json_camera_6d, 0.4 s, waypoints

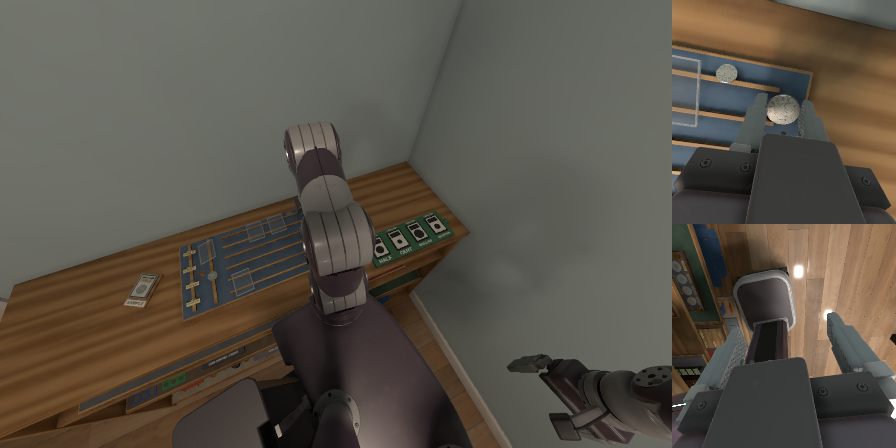R 401 331 440, 0 55 83, 52 71 -47, 94. L -111 -59 871, -15 21 97, 92 -34 22, 38. Base. Head 59 56. Camera 742, 0 -55 -83
{"right": {"position": [0.401, 0.331, 0.440], "rotation": [0.855, -0.432, 0.288, 0.519, 0.711, -0.474], "gripper": 0.094}, "left": {"position": [-0.111, -0.059, 0.871], "rotation": [-0.370, -0.918, 0.140, 0.916, -0.336, 0.219], "gripper": 0.038}, "base": [0.000, 0.000, 0.000], "head": [1.024, 0.983]}

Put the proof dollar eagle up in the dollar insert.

{"right": {"position": [0.402, 0.331, 0.441], "rotation": [0.854, -0.431, 0.290, 0.519, 0.712, -0.473], "gripper": 0.094}, "left": {"position": [0.010, -0.038, 0.856], "rotation": [-0.010, -0.934, 0.357, 0.996, 0.023, 0.089], "gripper": 0.036}, "base": [0.000, 0.000, 0.000], "head": [1.023, 0.983]}
